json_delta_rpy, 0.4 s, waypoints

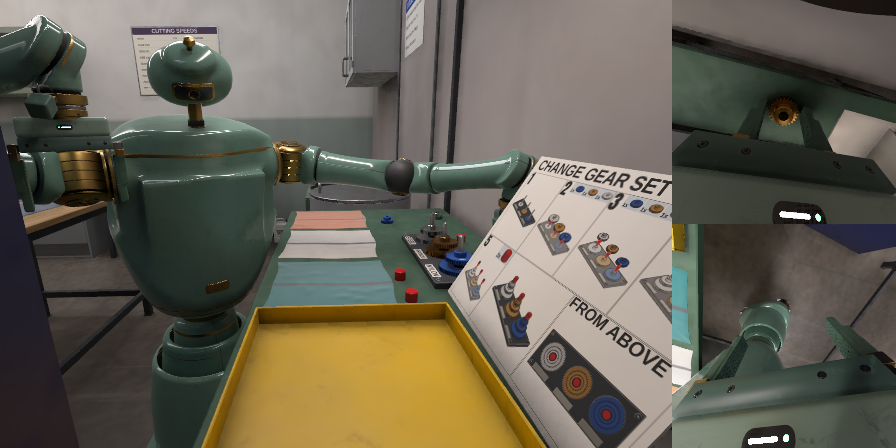R 331 -245 220, 0 0 -100, 0 -100 0, 110. L 639 504 21, 5 9 -99, 84 -55 -1, 47. Base. Camera 1017 -241 322, -79 56 -26, 58 81 -1

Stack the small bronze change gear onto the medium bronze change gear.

{"right": {"position": {"x": -0.2, "y": 0.1, "z": 0.0}}, "left": {"position": {"x": -0.7, "y": -1.8, "z": 3.8}, "rotation": {"roll": 0.0, "pitch": -0.1, "yaw": 0.0}, "grip": 0.49}}
